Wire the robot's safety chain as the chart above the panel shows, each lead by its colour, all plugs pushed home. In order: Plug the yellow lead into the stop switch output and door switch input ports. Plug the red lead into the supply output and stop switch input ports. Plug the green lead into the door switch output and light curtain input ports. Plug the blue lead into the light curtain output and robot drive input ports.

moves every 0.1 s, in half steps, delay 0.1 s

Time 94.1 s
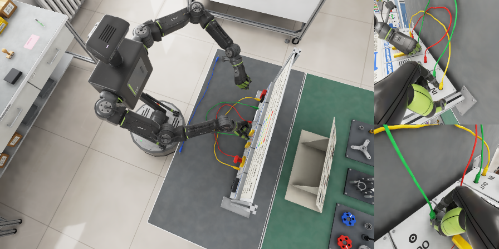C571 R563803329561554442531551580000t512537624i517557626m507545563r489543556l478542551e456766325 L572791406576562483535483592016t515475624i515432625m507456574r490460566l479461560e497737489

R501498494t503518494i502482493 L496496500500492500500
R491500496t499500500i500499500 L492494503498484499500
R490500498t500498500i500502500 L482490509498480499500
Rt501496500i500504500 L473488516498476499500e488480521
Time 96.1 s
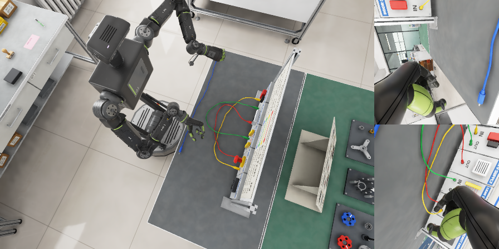C571 R490795326512553416594520526015t515525624i515568625m506543574r490540566l479539560e417799313 L533795465545563564418500557016t515475624i515432625m507456574r490460566l479461560e469740518

R404500473508552482500e442544553 L478506519496464498500
R421502474508552482500e447548575 L481504507498472499500
R437504475508554482500e461540579 L484504501500482500500
R458504481507548485500e485522557 L489500499500490500500
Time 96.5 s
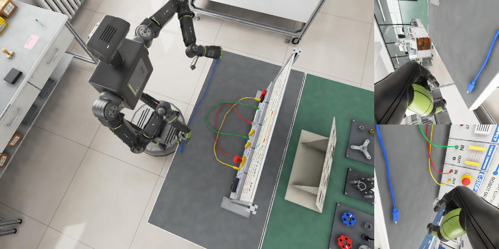C571 R471796320488559420599505489015t515525624i515568625m506543574r490540566l479539560e405808326 L529797468531564570408503539016t515475624i515432625m507456574r490460566l479461560e473743515

R478504485506540487500
R494504489502532490500
R502502492501522494500e511504527
R502500496502510496500e505504522
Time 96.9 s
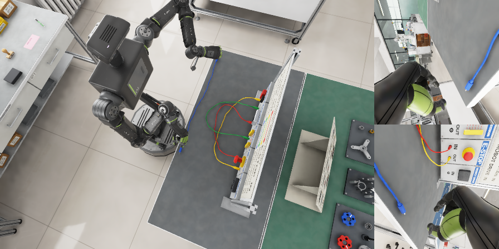C571 R469797318474563427594498465015t515525624i515568625m506543574r490540566l479539560e406809333 L529797468530564571407503537016t515475624i515432625m507456574r490460566l479461560e474743514

hold
hold
R498518499500502500500t500502500i500499500 L499516497t500499500
R501540498t501509498i501492498m500500499r500500499l500500499 L500536496t501493499i501506499m500500499r500500499l500500499
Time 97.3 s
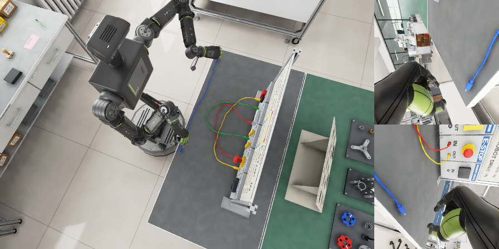C571 R469798318473564428593498463015t515526624i515568625m506543574r490540566l479539560e405810334 L529798468530564571407503537016t515475624i515432625m507456574r490460566l479461560e474743514

R501556498501504498500t500504499i500496499m499500500r501500500l501500500 L501550494t500497500i500503500m500500501r500501500l501500500e515514487
R500564500t501511497i501490497m500500498r500500498l500500498 L501558494t500494499i500506499m500500499r500500499l500500499e518514484
R500560500501502498500t500500501i500501500m500500501r500500501l500500501 L500552496500498500500t499501501i499499501m500500501r500500501l500500501e517518483
R498550499t501507499i501494499m500500499r500500498l500501499 L499546497t500494499i501505499m500500499r500500499l500500499
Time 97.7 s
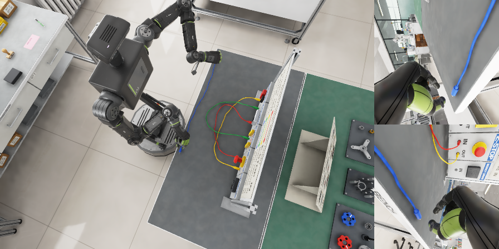C571 R469812318472564429592497461002t516535623i516560623m506543573r490540565l479539558e398811335 L529810467529564571407502537008t515469624i515437625m507456574r490460565l479461559e478747510

R498538499500502500500t500497501i500503501m500500501r500500501l500500501 L498534499t500502501i500498501m500500501r500500501l501500500
R497530501t500494501i499505502m500500501 L496526500
R498518499t499492502 L496516498l500500501
R498510499i499503501 L498508499t500502500
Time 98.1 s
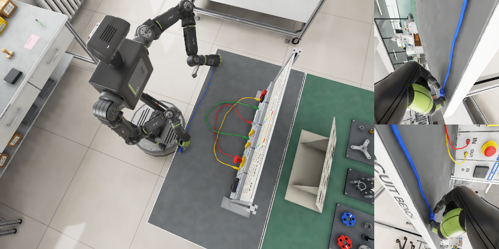C571 R469818319471564429592497460008t515531624i516565625m506543574r490540566l478539559e395812335 L529817467529564571407502536010t515471625i515435626m507456574r490460566l479461559e479750509

L498502499
R496504498
Rt502497500
Rt503496500 Lt501501500
Rt502503501i500496500 Lt501496500i500506500
R495500497t502503501 L497498501
